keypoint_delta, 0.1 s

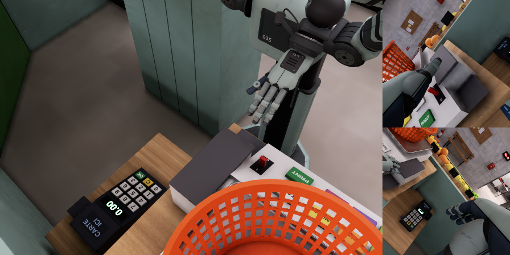R 84 353 704, 0 100 0, -67 0 -74, 81, tips 13 -10 103, 18 89 104, 3 90 105, -11 90 102. L 145 581 462, -7 99 -10, 64 13 76, 24, tips 47 -87 63, 22 -118 85, 3 -128 86, -15 -122 82. Camera 1982, -4 82 56, 100 5 0

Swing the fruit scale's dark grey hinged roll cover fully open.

R500500500500500500500500500 L500544524484500478492494485t500499499i500499498m501500499r500500500
